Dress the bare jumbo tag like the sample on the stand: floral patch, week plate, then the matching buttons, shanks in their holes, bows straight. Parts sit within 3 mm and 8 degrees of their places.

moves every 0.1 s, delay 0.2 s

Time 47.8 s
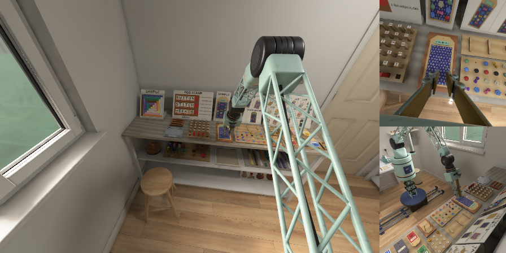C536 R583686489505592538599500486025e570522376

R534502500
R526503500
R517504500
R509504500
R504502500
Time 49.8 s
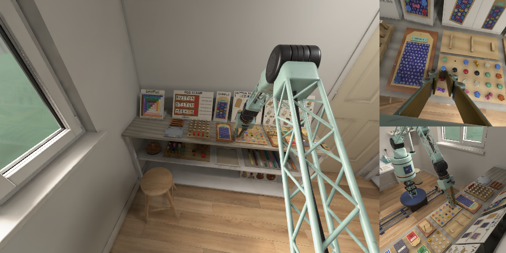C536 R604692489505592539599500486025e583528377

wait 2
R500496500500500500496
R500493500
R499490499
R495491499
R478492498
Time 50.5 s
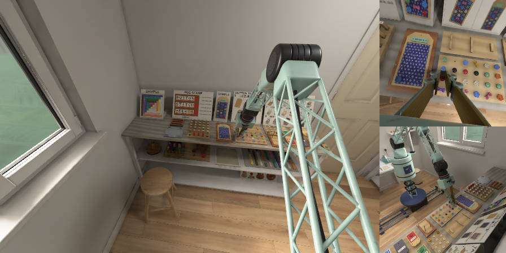C536 R604690489506592539599500486017e583526377

R460493496
R453495495
R458499494
R475503497
R492504499499500501500
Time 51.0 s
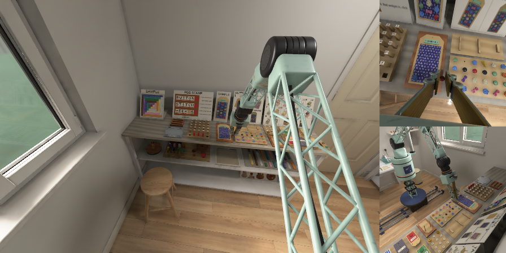C536 R590686488506592539599500486017e574521375

R500502500
hold
hold
hold
R500504500
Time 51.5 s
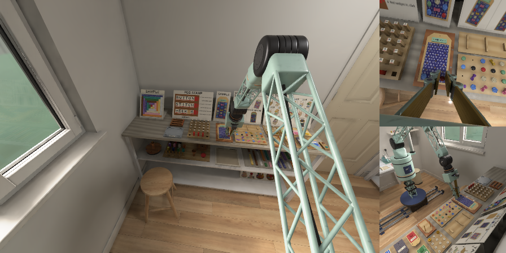C536 R584687487505592538599500486017e570521376

R500507500
R500508500
R499505500
R499503500
R500503500
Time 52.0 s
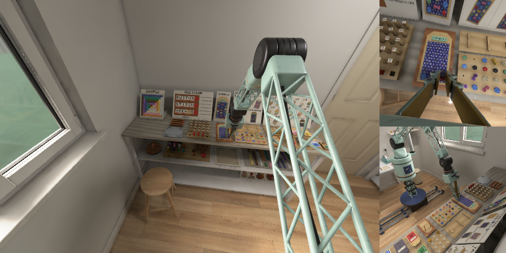C536 R584689487505592538599500486017e571523377

R501503500
R500502500
hold
hold
R500500500500500500510
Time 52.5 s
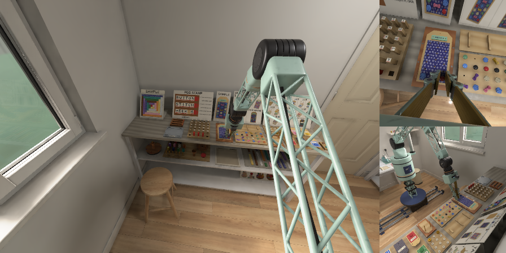C536 R584691487505592538599500486017e571524377

R500500500500500500505
hold
hold
R500499500
R500496500
R501493500
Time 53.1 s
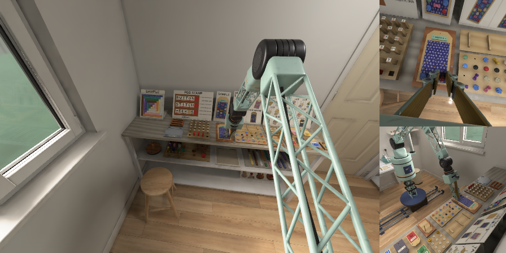C536 R584691487506592538599500486022e570524377

R502491500
R504492499500498500511
R509494498500494500500
R515496497500491500500
R520497496500489501500
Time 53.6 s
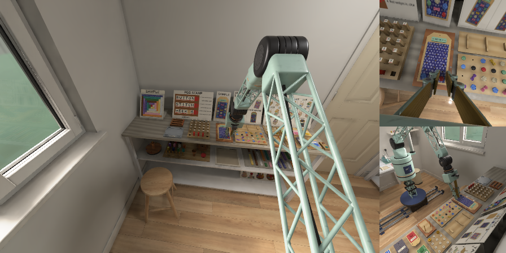C536 R585687487505592539599500487022e571521376

R523498495500488501500
R526499494500488501500
R531500493500487500500
R536500492500486500500
R539500490500485501500
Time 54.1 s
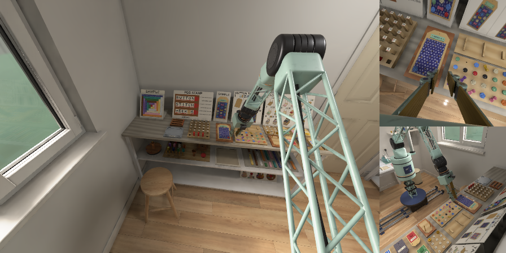C536 R594686484499592539600500504033e582520374

R541500490500483501500
R539501491500482501500
R533503492500483501500
R523505494500487500500
R514504497500491500500
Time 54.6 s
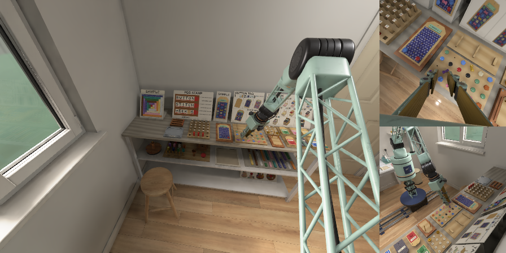C536 R615686479487592536594500535033e600523370

R506503499
R502502499500499500500
hold
hold
R500500500500496500500
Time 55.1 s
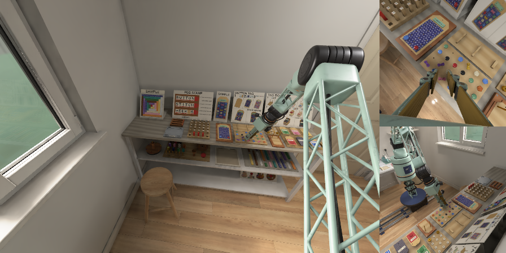C536 R622688477481592534588500548033e608527370

R499500500500493500500
R500504501500494500500
R500507501
R500508500
R500507499
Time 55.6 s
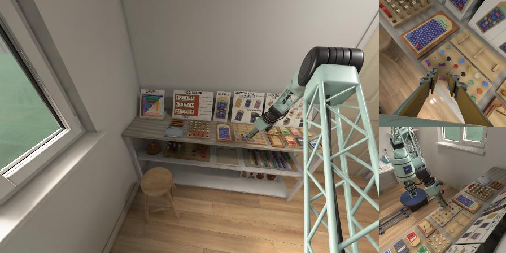C536 R622688478479592533584500554033e609529371

hold
R500503500
hold
R500501500500500500491
hold
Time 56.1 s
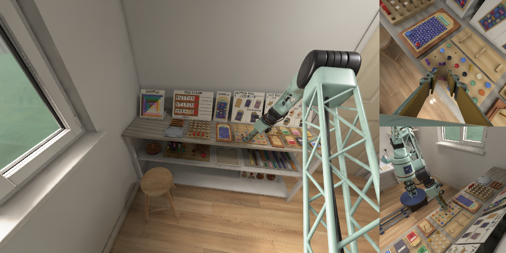C536 R622691477478592533584500555033e609531371

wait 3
R500500500500500500495
hold
hold
R500497500
R500493500
R499490500
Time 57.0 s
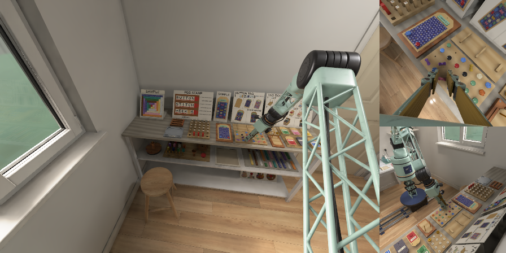C536 R622691477478592533584500555027e609531371

R498490501500501500500
R494492502500504500500
R488493504500507500500
R478495507500511499500
R469497509499514499500
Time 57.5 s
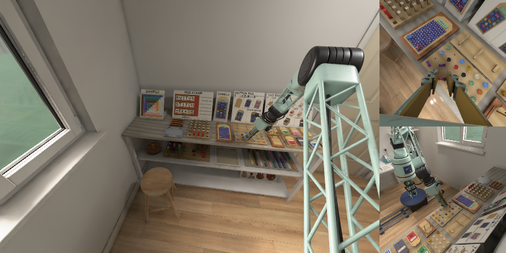C536 R621687478479592533585500552027e608528370

R462499511499516499500
R459499512500516499500
R457499512500516499500
R458499512500516499500
R461501512500515500500
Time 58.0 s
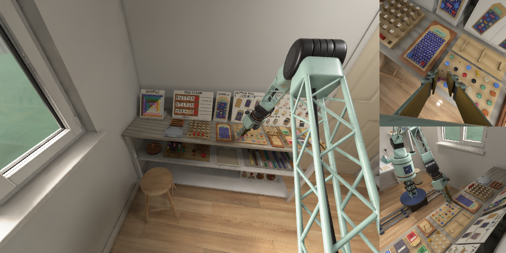C536 R605686483488592537596500529027e593523372

R465501511500513500500
R469500509500512500500
R473500508501512500500
R476500507501512500500
R482501505500511500500
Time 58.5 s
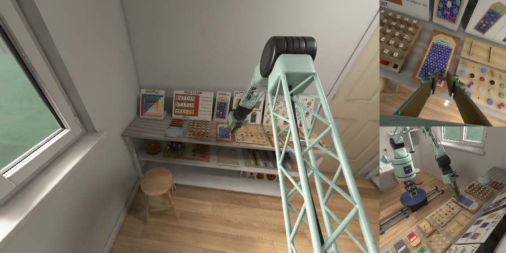C536 R585685489499592538600500503027e575522376

R487501504500509499500
R494502502
R498503500
hold
R500501500500500501500
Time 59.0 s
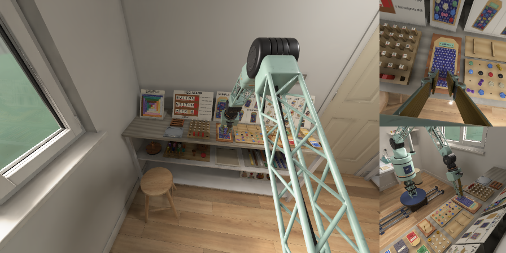C536 R576686491506592539599499486027e565523377

hold
hold
R500503500
R500507501
R500508501
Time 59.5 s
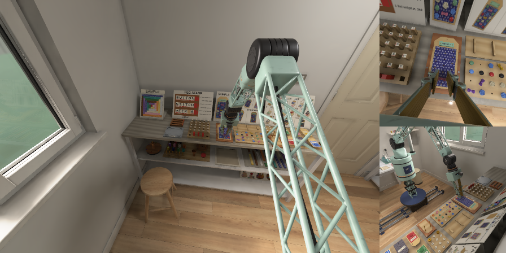C536 R576687491505592539599500486027e565523377

R500505501
R500503500
R500504500
hold
R500501500
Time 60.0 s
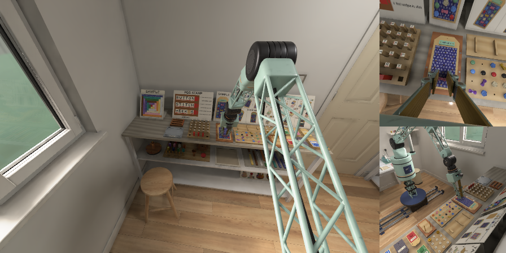C536 R576689492505592539599500486027e566525379

R500501500
hold
hold
R500500500500500500510
R500500500500500500505
hold
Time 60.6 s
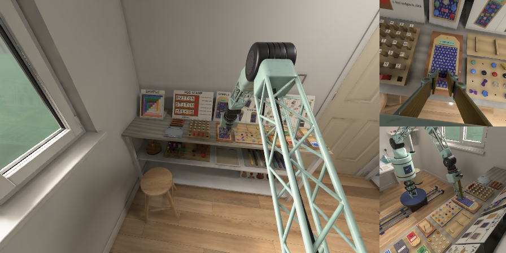C536 R576690492505592539599500486027e566526379

hold
hold
R500497500
R500494500
R501492500
R502492501500501500491
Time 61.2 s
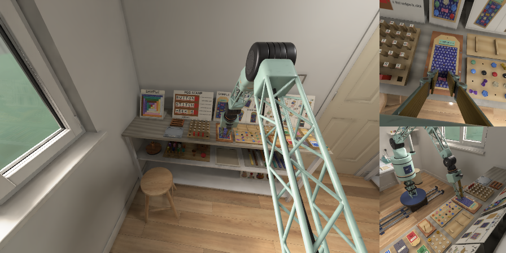C536 R576690492505592539599500486033e566526379

R507493504
R513495507
R524498512
R533499516
R540500521
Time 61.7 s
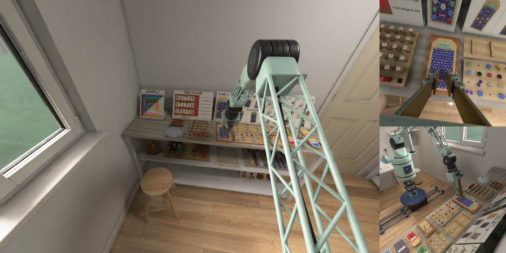C536 R579686493506592539599500485024e567524378

R543501522
R541502521
R534502517
R524504512
R514505507
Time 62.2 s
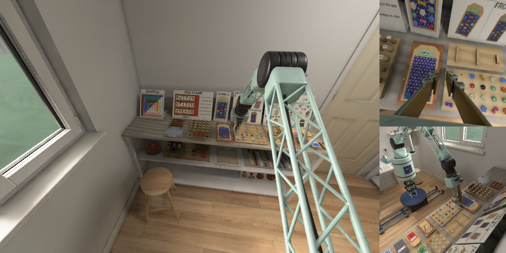C536 R597686502505593537599500485024e579534381

R507503503
hold
hold
hold
R500504501
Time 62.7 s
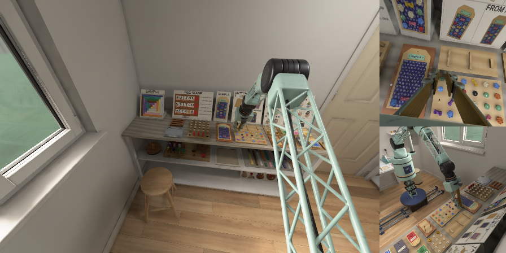C536 R607688507505592538599500486024e584538382

R500507501
R500509500
R500506500
R500504500
R500504500
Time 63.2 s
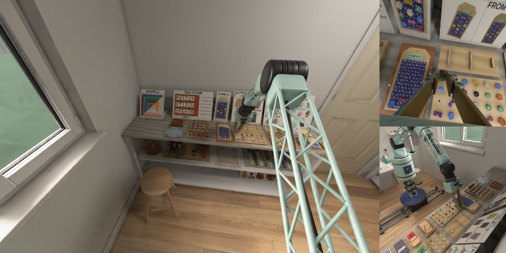C536 R607690507506592538599500485024e584540383

R500502500500500500491
hold
hold
hold
hold
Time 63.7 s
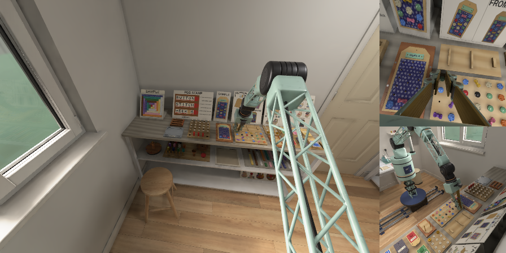C536 R607692507506592539599500485017e584541383

R500500500500500500496
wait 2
R500496500
R500493500
R499490499
R498490499
R493491498
R488492496
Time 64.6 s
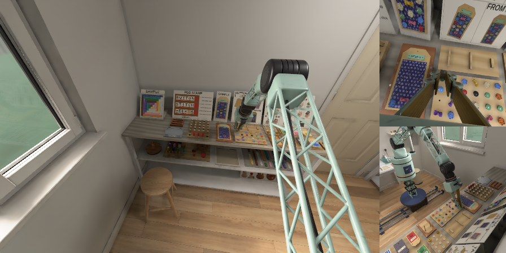C536 R606689507506592539599500485017e584539382

R478495494
R469497491499500500500
R461499488
R458500488
R456499487
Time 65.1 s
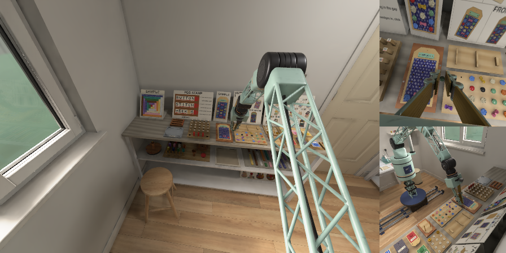C536 R595686504506592539599500485017e578533381

R457501487
R462501488
R468501491
R478502493
R486502496
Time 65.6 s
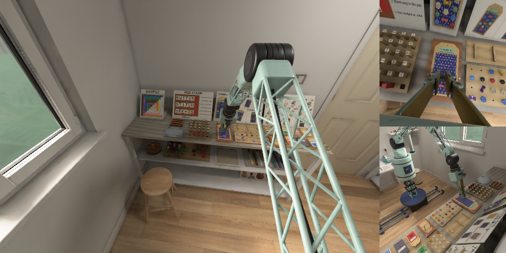C536 R574686497506592539599500485017e564527379

R494503498
R498504499
hold
hold
hold
